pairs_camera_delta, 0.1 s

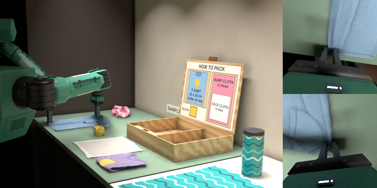R -268 128 2195, 0 99 15, -50 -13 86, 17. L -523 152 2052, -1 99 14, 49 12 -86, 18. Base. Camera 493, 0 -99 -15

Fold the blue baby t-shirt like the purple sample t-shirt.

R: position x=-3 y=-1 z=+2 rotation rx=-0.1 ry=+0.0 rz=+0.0 grip=+9 | L: position x=-2 y=-2 z=+3 grip=+8 | base forward=+0 left=+0 turn_left=+0.0
